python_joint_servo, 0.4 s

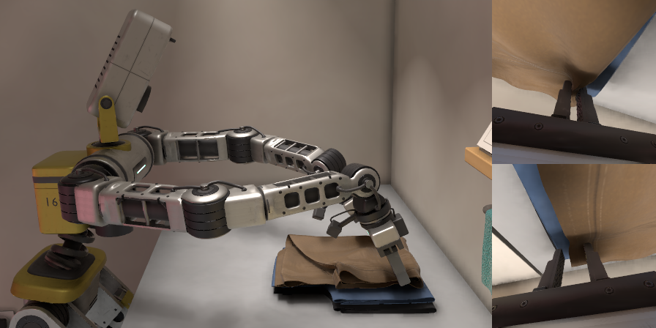R joints 91 27 -82 47 79 -74 17, 681 -253 842, 39 3 -92, -7 100 0, 32. L joints 93 -5 -95 42 -105 58 -127, 671 -57 835, 56 -17 -81, 5 98 -18, 10. Torso joints 242. Base. Camera 492 -1367 1350, -9 97 -24, 100 8 -4
right.servo_j([1.586, 0.465, -1.436, 0.819, 1.371, -1.298, 0.292])
right.gripper.move(0.032)
left.servo_j([1.617, -0.086, -1.651, 0.740, -1.827, 1.016, -2.213])
left.gripper.move(0.010)
torso.move(0.242)
base.move(0.000, 0.000, 0.000)

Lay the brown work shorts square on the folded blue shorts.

right.servo_j([1.611, 0.505, -1.483, 0.787, 1.429, -1.272, 0.222])
left.servo_j([1.618, -0.090, -1.652, 0.731, -1.827, 1.017, -2.217])
left.gripper.move(0.005)
torso.move(0.240)
